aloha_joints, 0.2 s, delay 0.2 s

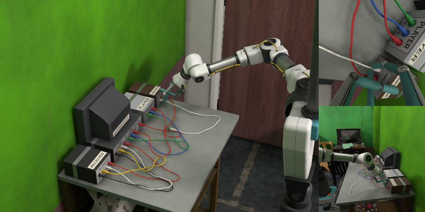R joints 95 61 -110 90 69 -45 40, 758 -441 44, 52 1 -86, 86 1 52, 33, tips 0 53 154, 7 0 199, -8 0 198. Torso joints 294. Base. Camera -83 1517 1454, 34 -76 -56, -92 -40 -1
[1.661, 1.057, -1.917, 1.565, 1.212, -0.778, 0.692, 0.19, 0.000, 0.053, 0.154, 0.007, 0.000, 0.199, -0.008, 0.000, 0.198, 0.294, 0.000, 0.000, 0.000]

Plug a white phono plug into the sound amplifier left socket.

[1.658, 1.005, -1.903, 1.485, 1.259, -0.777, 0.646, 0.22, 0.000, 0.053, 0.154, -0.013, 0.002, 0.192, 0.009, 0.001, 0.192, 0.294, 0.000, 0.000, 0.000]
